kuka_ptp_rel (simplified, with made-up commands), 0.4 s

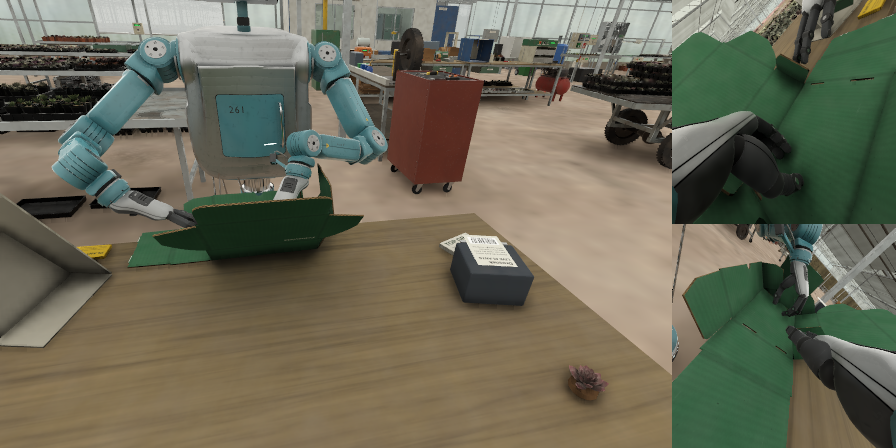R joints 47 40 -36 82 86 -74 -58, 520 -221 849, 2 8 -100, 23 97 8, 29, tips 55 104 75, 27 144 96, 3 152 103. L joints 45 24 -55 106 27 -74 33, 488 48 837, -2 -3 -100, -88 47 0, 34, tips 15 -21 124, 21 -70 125, 4 -71 124. Torso joints 292. Base. Camera 1249 -22 1287, -84 23 -49, 24 97 3

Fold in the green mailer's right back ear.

R: PTP_REL {A1 3.84, A2 -7.35, A3 -3.17, A4 -7.84, A5 -2.00, A6 -0.54, A7 -4.34}
R: GRIP(30.0)
R: SET_index({index_x -0.2, index_y -0.5, index_z 1.7})
R: SET_middle({middle_x 0.3, middle_y 1.0, middle_z -1.0})
L: GRIP(33.0)
